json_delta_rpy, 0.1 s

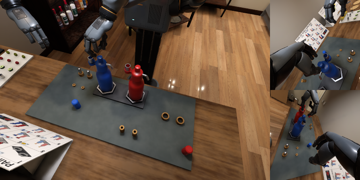R 532 -381 307, 1 0 -100, 51 86 0, 38, tips 16 19 124, 26 73 124, 6 73 125, -13 40 67. L 506 -121 312, 0 -1 -100, -87 49 -1, 37, tips 17 -20 123, 26 -74 125, 6 -74 125, -13 -40 67. Base. Camera 910 147 704, -54 -13 -83, -28 96 4

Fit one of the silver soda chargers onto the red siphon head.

{"right": {"position": {"x": -6.4, "y": 9.7, "z": -17.6}, "rotation": {"roll": 0.0, "pitch": 0.0, "yaw": 5.5}, "grip": 0.32, "thumb": {"thumb_x": 0.5, "thumb_y": 3.5, "thumb_z": -0.5}, "index": {"index_x": -0.1, "index_y": -1.0, "index_z": 0.0}, "middle": {"middle_x": 0.0, "middle_y": -1.5, "middle_z": -0.5}}, "left": {"position": {"x": 1.7, "y": 22.8, "z": 0.5}, "rotation": {"roll": 0.0, "pitch": 0.0, "yaw": -1.8}}}
